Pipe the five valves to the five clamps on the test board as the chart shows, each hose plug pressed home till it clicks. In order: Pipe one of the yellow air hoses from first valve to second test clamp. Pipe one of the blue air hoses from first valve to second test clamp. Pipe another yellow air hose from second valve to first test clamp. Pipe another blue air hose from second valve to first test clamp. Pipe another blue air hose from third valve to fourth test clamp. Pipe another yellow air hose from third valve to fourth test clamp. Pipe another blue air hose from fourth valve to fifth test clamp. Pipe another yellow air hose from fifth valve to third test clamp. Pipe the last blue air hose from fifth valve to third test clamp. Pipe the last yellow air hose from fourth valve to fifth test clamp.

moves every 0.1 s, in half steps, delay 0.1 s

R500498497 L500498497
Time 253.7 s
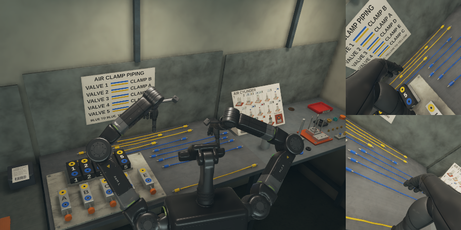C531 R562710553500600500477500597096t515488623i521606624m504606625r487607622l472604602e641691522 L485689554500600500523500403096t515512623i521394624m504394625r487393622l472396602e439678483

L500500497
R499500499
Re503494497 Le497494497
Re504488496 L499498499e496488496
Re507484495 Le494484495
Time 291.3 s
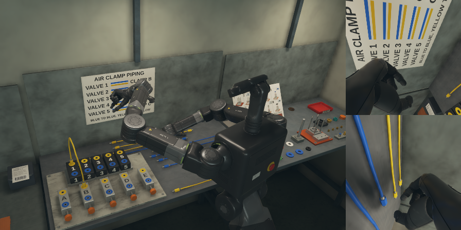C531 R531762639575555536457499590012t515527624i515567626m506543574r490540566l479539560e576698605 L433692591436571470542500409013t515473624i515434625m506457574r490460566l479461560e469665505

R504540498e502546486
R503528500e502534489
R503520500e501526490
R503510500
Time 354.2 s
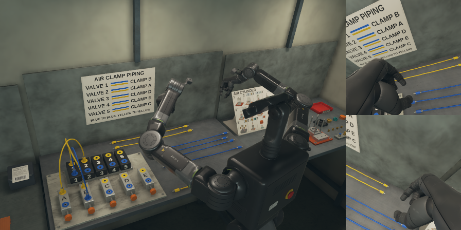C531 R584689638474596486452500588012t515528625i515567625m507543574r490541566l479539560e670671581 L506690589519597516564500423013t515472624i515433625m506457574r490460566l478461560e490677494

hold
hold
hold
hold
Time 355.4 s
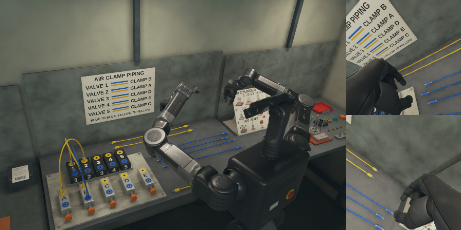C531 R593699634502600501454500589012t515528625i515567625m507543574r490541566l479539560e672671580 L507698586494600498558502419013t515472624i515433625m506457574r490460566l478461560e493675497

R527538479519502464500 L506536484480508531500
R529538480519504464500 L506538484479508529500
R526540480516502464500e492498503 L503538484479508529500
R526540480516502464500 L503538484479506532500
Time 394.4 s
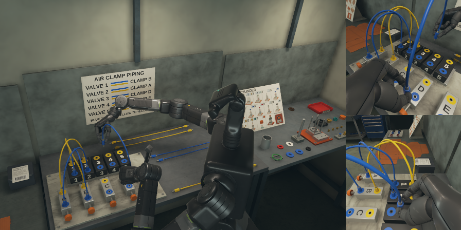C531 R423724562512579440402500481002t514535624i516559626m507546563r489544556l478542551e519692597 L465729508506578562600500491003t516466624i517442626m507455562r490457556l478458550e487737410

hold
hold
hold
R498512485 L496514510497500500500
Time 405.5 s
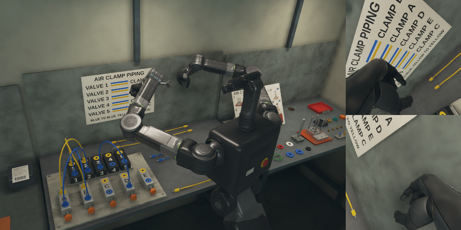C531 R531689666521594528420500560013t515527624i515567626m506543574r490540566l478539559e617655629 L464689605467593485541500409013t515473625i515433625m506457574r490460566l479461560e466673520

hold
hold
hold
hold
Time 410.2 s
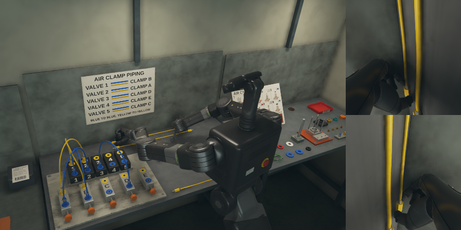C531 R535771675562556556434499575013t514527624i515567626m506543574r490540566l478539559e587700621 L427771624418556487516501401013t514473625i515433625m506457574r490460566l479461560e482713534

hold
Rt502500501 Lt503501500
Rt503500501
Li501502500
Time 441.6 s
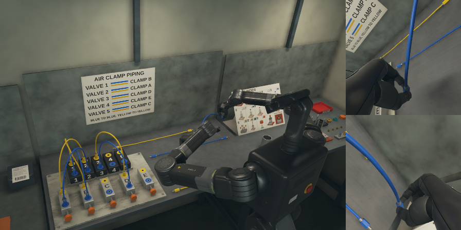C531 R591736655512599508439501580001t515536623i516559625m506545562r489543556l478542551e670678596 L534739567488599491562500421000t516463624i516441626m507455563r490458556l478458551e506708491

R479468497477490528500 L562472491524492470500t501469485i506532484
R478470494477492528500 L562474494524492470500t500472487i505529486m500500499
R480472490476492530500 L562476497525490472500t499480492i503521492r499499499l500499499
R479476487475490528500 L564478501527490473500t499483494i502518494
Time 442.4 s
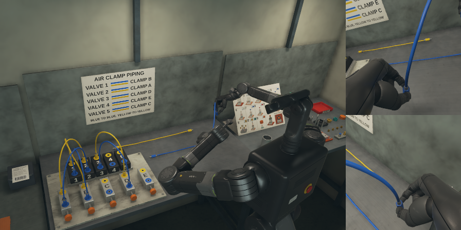C531 R582726651473592472429500570001t515536623i516560625m506545562r489543556l478542551e671683596 L561731568527592528571500430002t514464625i516441627m507455562r489457555l478457550e511719490

R490490472473492524500 L555494514527492476500e527536500
R494494476477492520500 L543496512523492480500e522530496
R495496482483494517500 L533498508516494485500t503482493i501517493m500500501l500501501e518524498
L517498502509498492500
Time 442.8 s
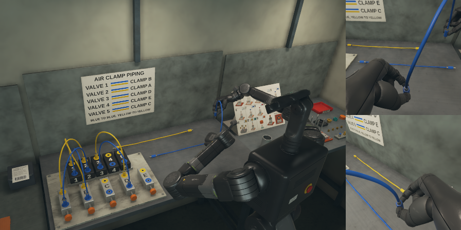C531 R579724646461581456425500566001t515536623i516560625m506545562r489543556l478542551e670688595 L572729572539581544575500434001t513464625i518441627m507455562r489457555l478457550e516727490

R498498493
L498498496501500499500
R498496496500500500500
hold
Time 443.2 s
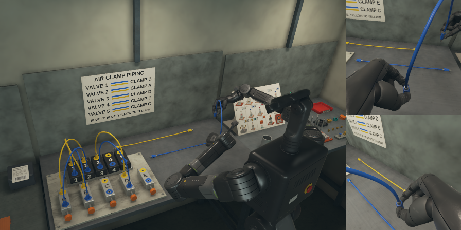C531 R579724645460579454425500566001t515536623i516560625m506545562r489543556l478542551e670689595 L573729572541578547575500434001t514464624i518441626m507455563r489457555l477458551e518729489

B501500502
B502500510
R500498497 L499498499t504482494 B505500520
B508499531
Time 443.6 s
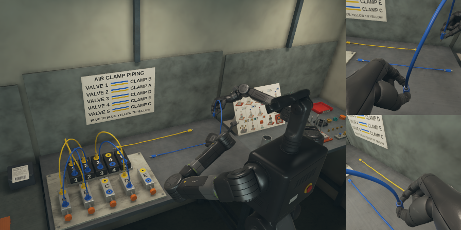C531 R575724645460579453423500564001t515536623i516560625m506545562r489543556l478542551e668690596 L572729572540578547577500436001t514464624i518441626m507455563r489457555l477458551e517729488

B510499540
B512499549
B514499558
B516499565
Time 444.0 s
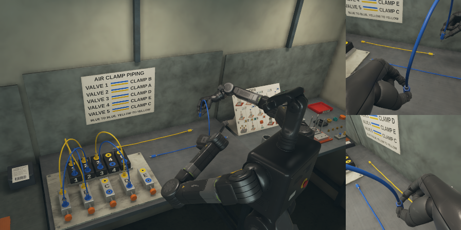C531 R551724642467579448415500553001t515536623i516560625m506545562r489543556l478542551e652690605 L557729569533578552584500446001t516464625i517441626m507455563r489457555l477458551e514729480

B517500570
B518500574
B519499578
B520499579
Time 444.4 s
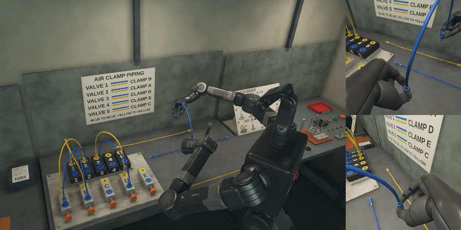C531 R513724629479579442406500534001t515536623i516560625m506545562r489543556l478542551e620690615 L534729560521578558594500466001t516464625i517441626m507455563r489457555l477458551e512729464

B520499579
B519499577
B518499574
B517500571
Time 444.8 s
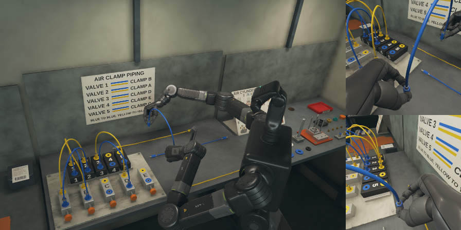C531 R475725607494579439401500511001t515536623i516560625m506545562r489543556l478542551e583690619 L512729545507578562599500489001t517464625i517441626m507455563r489457555l477458551e513729446

Rt503512496 B516500565
B514499558
B512499549
B510499540
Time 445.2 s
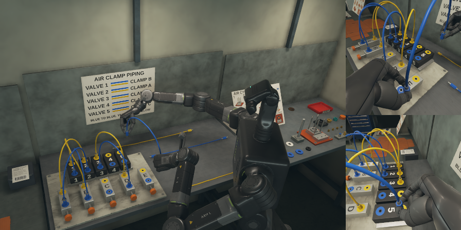C531 R449724583505579439400500491001t516536623i516560625m506545562r489543556l478542551e551689615 L497729528495578562600500508001t517464625i517441626m507455563r489457555l477458551e517729432

B508499530
B505500520
B502500510
hold
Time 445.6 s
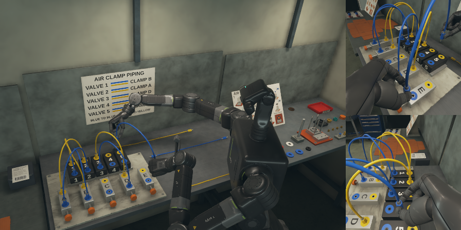C531 R439725571510579439401500483001t516536623i516560625m506545562r489543556l478542551e536689610 L492729521490578561599500516001t517464625i517441626m507455563r489457555l477458551e520729425

hold
hold
hold
hold
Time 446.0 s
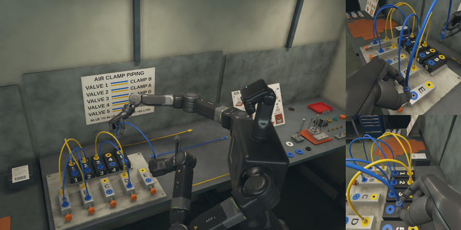C531 R439724572510579439401500483001t516536623i516560625m506545562r489543556l478542551e536690610 L492729521490578561599500516001t517464625i517441626m507455563r489457555l477458551e521729425

hold
hold
hold
hold
hold
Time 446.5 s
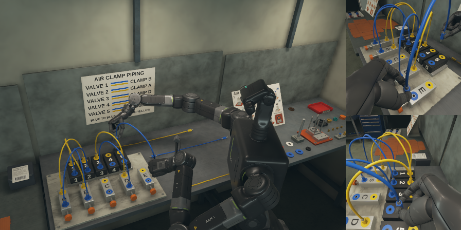C531 R439724571510579439401500483001t516536623i516560625m506545562r489543556l478542551e536690610 L492729521490578561599500516001t517464625i517441626m507455563r489457555l477458551e521729425

R498512485497500500500 L493514507497500500500
R492530466 L484530521494498500500
R487554448494498500500 L475552534492498500500
R484564440493498499500 L468564541489498501500
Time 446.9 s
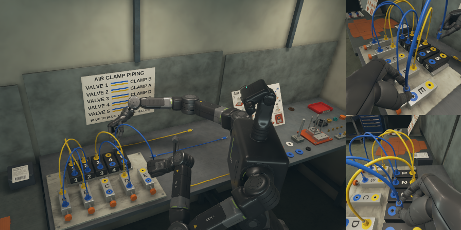C531 R438729567510578438401500483001t516536623i516560625m506545562r489543556l478542551e535691609 L489734524490580559599500517001t517464625i517441626m507455563r489457555l477458551e521729427

R484566446493498499500 L472564537490498499500t501480492i501519493e501508535
R489558458 L480556528494498500500t501477490i502522491e503506524
R497544476 L492546512496500502500t502473489i504525490
R502532489499500501500t500513495i501488495 L500536503499500501500t502471487i506528487
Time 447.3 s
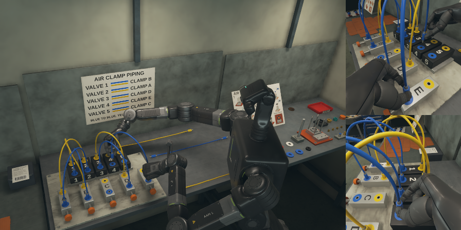C531 R434742557512575435402500482001t516536623i516560625m506545562r489543556l478542551e530699602 L484747531489584554598501518001t517463624i515441626m507455563r489457555l477458551e521731434

R503518497 L503518497t501473488i505527488
Lt500482493i504520493m500500499l501500499
R501498499t502512496 Lt499484494i503518494l501500500
L501498499
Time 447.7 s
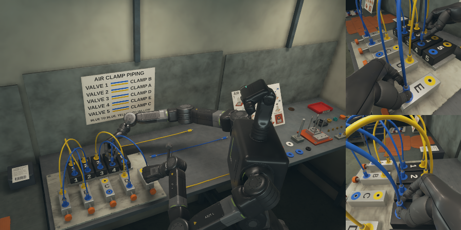C531 R435746557511575434402499482001t515537623i516560625m506545562r489543556l478542551e530702600 L484751531489584553598502518000t517463624i517440627m507455562r489457555l478458551e523733434

hold
hold
hold
hold
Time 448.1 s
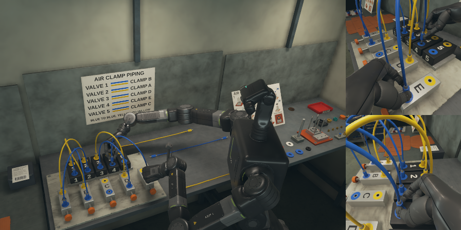C531 R435746557512575434402499482001t515536623i516560625m506545562r489543556l478542551e530702600 L484751531489584553598502518001t516463624i515440627m507455562r489457555l478458551e523733434

hold
R503498497 L501500499
R505502497 L500502497
R505506497 L500506497
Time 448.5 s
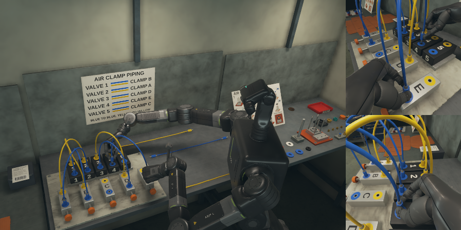C531 R435746557511575434402499482001t515536623i516560625m506545562r489543556l478542551e530702600 L484751531489584554598502518001t516463624i515440627m507455562r489457555l478458551e523733434

R503506497 L500508497
R501504496503500500500 L504506498496500507500
R503502494507500501500 L508504500492500515500t498484494i503519493m500500501
L509500502494500513500
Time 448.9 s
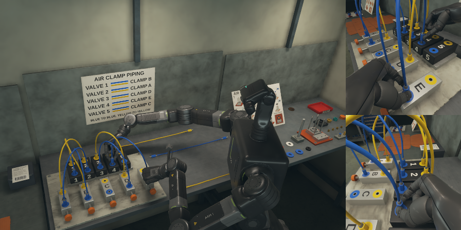C531 R435748557512575435402499482001t515536623i516560625m506545562r489543556l478542551e530703600 L484753531486584552598505518001t516463624i515440627m507455562r489457555l478458551e523734434

Rt500512496
hold
hold
hold
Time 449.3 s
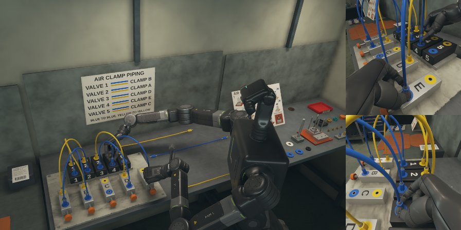C531 R435748556511577437402499482001t515536623i516560625m506545562r489543556l478542551e530702600 L484753532483585550598510518001t516463624i515440626m507455563r489457555l478458551e523734435

hold
hold
R503498497
hold
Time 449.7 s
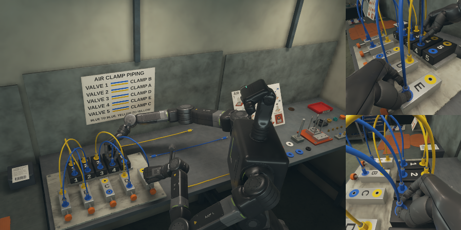C531 R435748556511577437402499482001t515536623i516560625m506545562r489543556l478542551e530702600 L484753532483585550598510518001t516463624i515440626m507455563r489457555l478458551e523734435

hold
hold
R501506499500500497500 L500504497501500499500
R501512499498500496500 L500510497501500496500
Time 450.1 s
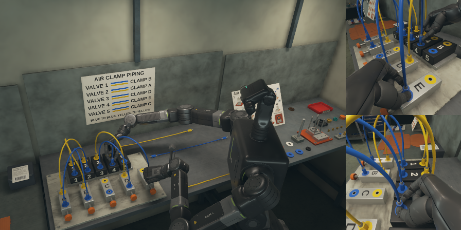C531 R435748556511577437402499482001t515536623i516560625m506545562r489543556l478542551e530702600 L484753532483585550598509518001t516463624i515440626m507455563r489457555l478458551e523734435

R501514499t501514495i503486496 L501514496t498482493i504521492
R504514498500500497500t501518493i503483494 L501516496t498479491i504524490
R504514498t501521491i503480492 L500516497t499475489i505527488
R503510497t501524490i503477490 L500514497t500472487i503529486
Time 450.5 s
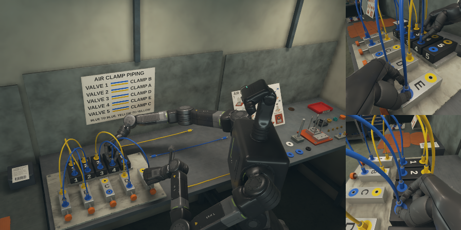C531 R435750557512576436402501482001t515537623i517560625m506545562r489543556l478542551e529703599 L484755531484585551598508518000t515463624i521441627m507455563r489457555l478458551e524735434

R504512498t502526488i505474488 L500514497t501470485i500531484
R504514498t503529486i506471486 L500520497t504467484i505535482
R503516497 L501526496
R503520497t503528486 L501532496t504468484
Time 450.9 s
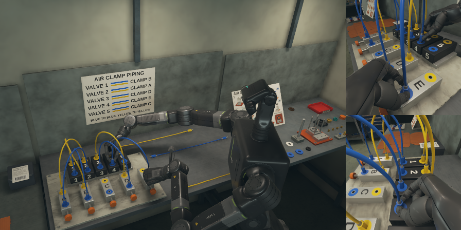C531 R435750557512575435402500482000t515538623i516560625m506545562r489543556l478542551e529704599 L484755532484584552598508518000t513462624i517441626m507455563r489457555l478458551e524735434

R503526500 L501532496t505468484i506536481
R504532501 Le500502497
R506532500
Rt502527487i506470485
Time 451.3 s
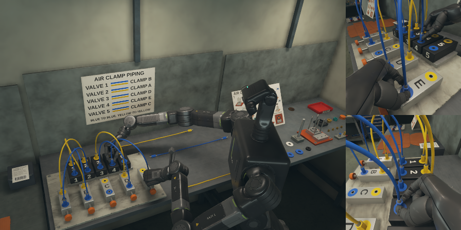C531 R435751557511575435402500482000t517538623i516560625m506545562r489543556l478542551e529705598 L484757531483584552598509518000t515462624i517440626m507455563r489457555l478458551e525735434

hold
hold
hold
R504532498
R504534498
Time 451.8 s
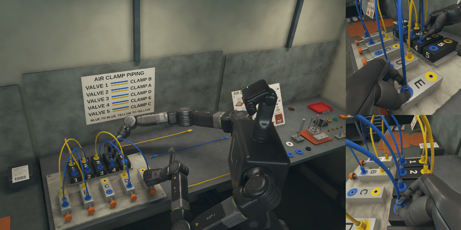C531 R435751557511575435402499482000t518538623i516560625m506545562r489543556l478542551e529705598 L484757531483584552598509518000t515462624i517440626m507455563r489457555l478458551e524735433

R503536500
R503536500
R503536500
hold
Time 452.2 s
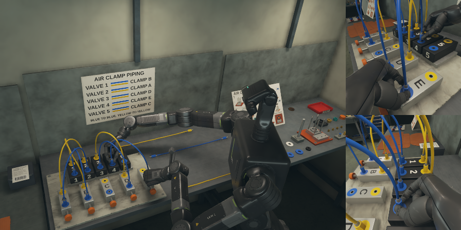C531 R434751557511575435402499482000t520538623i516559625m506545562r489543556l478542551e528705597 L484757531483584552598509518000t515461623i517440627m507455563r489457555l478458551e524735433

hold
hold
hold
R503520497t499521491i504478490 L501516499t503476490i504529487
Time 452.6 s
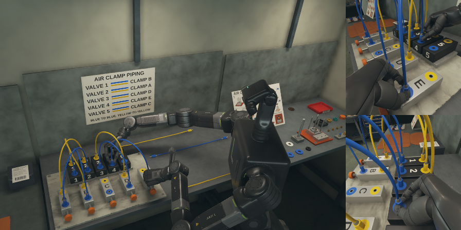C531 R435752557512575435402500482000t521537623i516559624m506545562r489543556l478542551e528706597 L484757531483584552598509518000t515461623i517440627m507455563r489457555l478458551e524735433

R503512497t499507498i501492498 L501510499t501492497i501510497
R503506497t500499500i501500500e502490507 L501504499t500501500i500499500
R504500496t500499500i500501500 L503500497t500501500i500499500
R504498496t500499500i500502500 Lt500502500i500499500
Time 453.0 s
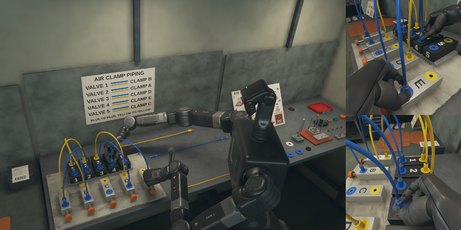C531 R435752557513576436402501482002t521535623i516560625m506545562r489543556l478542551e528705598 L484757531484585551598508518002t515463624i517438627m507455563r489457555l478458551e524735434

R503494500t500498500i500502500 L503496494501500499500t500502500i500499500
R501490517501500501500t500497500i500503500 L506490478503500494500t500505500i499495499m500500502r500501501l500501501
R498482536500500503500 L509478463502500489500t500508500i499494498m500501505r501503503
R505456545t499496500m500500502r500499502l500499501 L520452454502500489500i498496498m500500506r500501505l501502505
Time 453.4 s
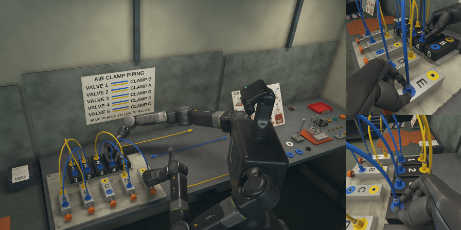C531 R434752559513576436402501482006t521533623i516563625m506545562r489543556l478542551e529704598 L485756529487585551598505518007t515467624i516435626m507455564r489457556l478459551e524735432

R515430549t496496500i499501500m500499506r501497503l501497503 L532426456i499499499m500500506r500501504l501501504e487476470
R523412550t495496501i499502501r500499505l501498505 L539412460i499501500m500501505r500501507l500500504e482470478
R527412545501500501500m500497506r500499503 L537414461l501501504e481468485
R533430529510504501500m500498504r500501505 L523432459491504498500t500500501m499501504r500500505l501501504
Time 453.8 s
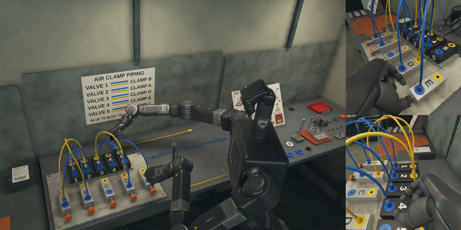C531 R437738570512576436402500482012t517528624i515566625m506544567r490541560l479539554e532698604 L491741520490585552598501518013t515472624i515432625m507456571r490460563l478460556e522731426

R539454511518506500500t499500500m500499504r500499505l500501503 L502456456483508498500i500501500m499500502r500500502
R545476492527510503500t499500500 L483476453476510497500m500500502
R550488480531512504500r500499503l500500502 L475490450471512496500
R554494476533512502500m500501502l500500501 L470494449469514496500
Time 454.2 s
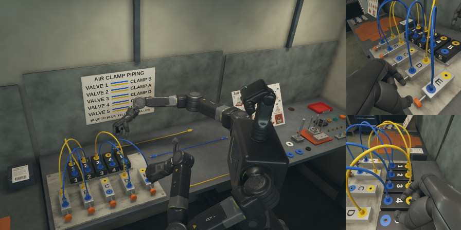C531 R445730572507585448401501488012t516528624i515567626m506542572r490540565l478540558e541690615 L490733511494591541599501512013t515472625i515433625m506457574r490460566l479461559e518724422

R554496476533512502500l500500501e530458524 L472496451469514499500
R553496477533512502500l501500501 L472496451469512499500
R553494477533512502500m500501501 L472496451469512499500
R551496476534512501500m500501501 L472498451469514499500
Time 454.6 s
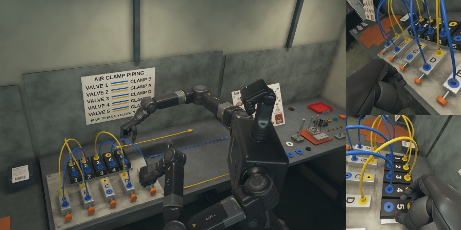C531 R456730568502595469400501497012t515527624i515566626m506543573r490540566l479540559e549682621 L484733500498598520600501503012t515472625i515433625m507457574r490460566l479461559e515716417

R551496476535512499500l500499501 L473498452469514499500
R550498477535512499500 L473498452469514502500e492462482
R548496476535512497500 L472498451470512503500
R550498475534512495500 L473498449469512505500
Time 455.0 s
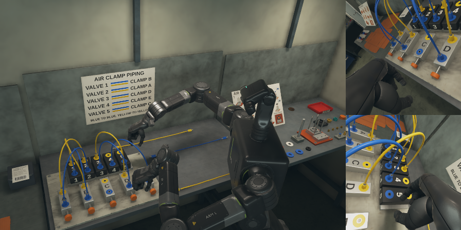C531 R466730565500600493400501506012t515527624i515566626m506543574r490540566l479539560e549678621 L478733489499600497600501492012t515472625i515433625m507457574r490460566l479461559e514709413

R550498475534512495500 L475498450469514505500
R550500477535514497500e461476468 L473498452469514505500
R547498478535512497500 L475500453470512503500
R539498481528510496500 L481500461476510503500
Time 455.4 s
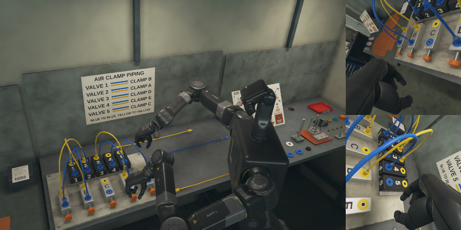C531 R476730561503598517401500516012t515527624i515566626m506543574r490540566l479539560e543674616 L471733478495597476598501482012t515472625i515433625m507457574r490460566l479461559e513703410

R530498484520508496500 L486498471482508502500
R518498492511504497500 L493498483
hold
hold
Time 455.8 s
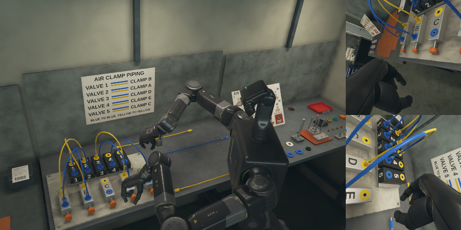C531 R481729559506596529402500520012t515527624i515566626m506543574r490540566l479539560e537672611 L468733473492594466598500478012t515472625i515433625m507457574r490460566l479461559e513701408

R503498500500500500500
R501498499
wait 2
B495499493
B486496482
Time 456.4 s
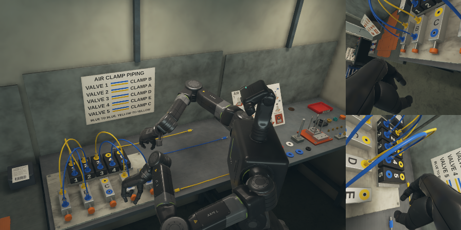C531 R481729559506595529402500520012t515527624i515566626m506543574r490540566l479539560e537672611 L469733473492594466598500478012t515472625i515433625m507457574r490460566l479461559e513701408

B475494469
L511494502499500501500 B465492457
B457490446
B450489438
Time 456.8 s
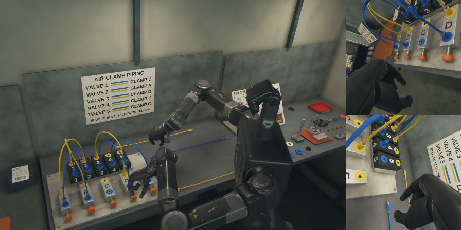C531 R496730570509595529404500529012t515527624i515566626m506543574r490540566l479539560e557671617 L476733485490594467595500469012t515472625i515433625m507457574r490460566l479461559e516701416

L501498501 B445489432
B441489427
R501498496 B441488425
B441488425
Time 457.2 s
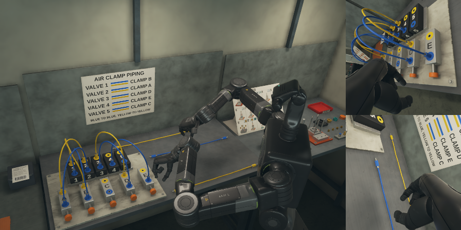C531 R538729591514596526412500548012t515527624i515566626m506543574r490540566l479539560e607672625 L502733513483593469587500451012t515472625i515433625m507457574r490460566l479461559e525701437

B442488427
B445489432
B452490440
B460492449
